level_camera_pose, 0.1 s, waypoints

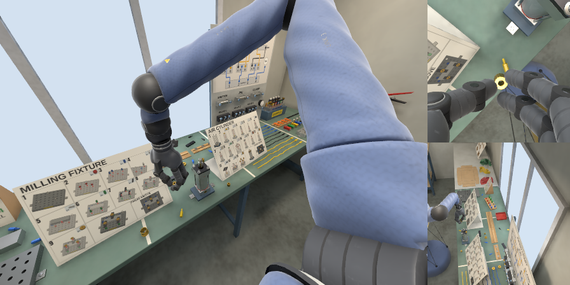R -161 449 374, 1 100 0, 96 -1 -29, 3, tips 0 -13 176, 15 16 178, -15 9 175. Base. Camera 633, 0 56 83, 100 0 0
R460612343501600500596499471003t500500500i500500500m500500500 B500500500

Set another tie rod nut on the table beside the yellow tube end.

R454623338500600500597500476000t500507497i500490496
